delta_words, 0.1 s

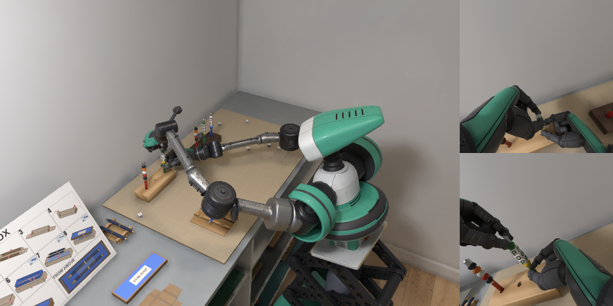R -262 1018 1316, -71 37 -60, -65 -1 76, 0, tips 18 37 124, 19 56 125, 6 45 63, -10 43 56, -22 42 51. L -266 921 1311, 19 92 36, 89 -1 -45, 1, tips 16 -35 124, 16 -56 126, 7 -45 63, -10 -42 56, -22 -42 51. Base. Camera 1092, 0 58 81, 100 -1 0

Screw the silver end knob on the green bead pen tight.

R right 0t502518494i500483493m500500500r500500500l500500500 L right 1 up 1 cw 1 close 1t501492498i502508497m500500500r500500500l500500500 B500500500
